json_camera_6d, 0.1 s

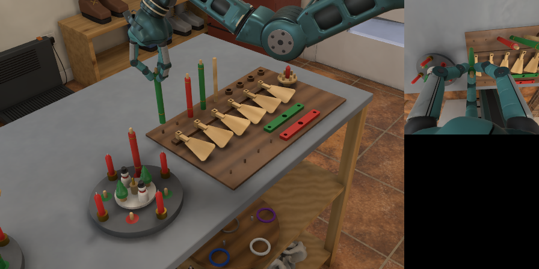R -109 -145 1015, 5 79 60, 98 -15 12, 9, tips 0 -13 152, 12 7 152, -10 6 152. Base. Camera 690, -5 -80 -60
{"arm": {"position": [-0.109, -0.145, 1.015], "rotation": [-0.184, -0.588, 0.788, 0.982, -0.152, 0.115], "gripper": 0.009, "thumb": [0.000, -0.013, 0.152], "index": [0.012, 0.007, 0.152], "middle": [-0.010, 0.006, 0.152]}, "base": [0.000, 0.000, 0.000]}

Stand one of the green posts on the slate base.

{"arm": {"position": [-0.134, -0.127, 0.970], "rotation": [-0.190, -0.581, 0.792, 0.980, -0.157, 0.120], "gripper": 0.020, "thumb": [0.000, 0.011, 0.137], "index": [-0.019, -0.011, 0.127], "middle": [0.020, -0.012, 0.127]}, "base": [0.000, 0.000, 0.000]}
